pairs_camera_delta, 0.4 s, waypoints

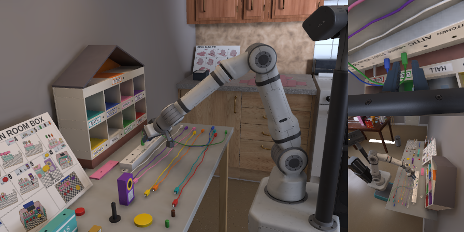R -114 98 1305, -49 46 74, -76 19 -62, 19. Base. Camera 562, -3 -95 -31

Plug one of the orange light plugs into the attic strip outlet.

position x=+18 y=-15 z=-90 rotation rx=-21.7 ry=+14.1 rz=+0.3 | base forward=+0 left=+0 turn_left=+0.0
